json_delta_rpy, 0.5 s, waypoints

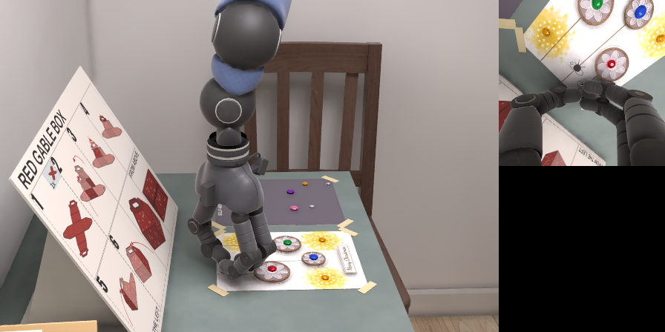R 711 -501 817, -1 0 -100, -8 100 0, 0, tips 0 -12 159, 15 11 160, -15 8 159. Base. Camera 1353 211 1426, -63 -66 -42, -73 69 1

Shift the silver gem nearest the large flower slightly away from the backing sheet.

{"arm": {"position": {"x": 4.0, "y": 4.7, "z": -11.2}, "rotation": {"roll": 0.2, "pitch": 0.0, "yaw": 0.5}, "thumb": {"thumb_x": 0.0, "thumb_y": 1.4, "thumb_z": -1.0}, "index": {"index_x": 0.0, "index_y": -5.0, "index_z": -2.8}, "middle": {"middle_x": 0.0, "middle_y": -0.3, "middle_z": 0.2}}, "base": {"forward": 0.0, "left": 0.0, "turn_left": -0.1}}
